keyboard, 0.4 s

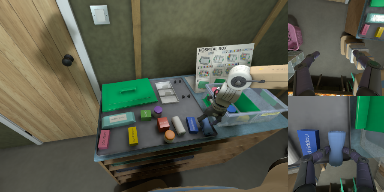R 334 564 334, 0 100 0, 100 0 -1, 32, tips 0 -24 146, 0 24 147. L -440 215 143, 0 100 0, 95 0 31, 91, tips 0 54 146, 0 -53 147. Base. Head -18 46. Camera 599, 0 72 69, 100 0 0

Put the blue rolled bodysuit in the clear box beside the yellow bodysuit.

R> x14 thumb 0 3 0 index 0 -3 -1
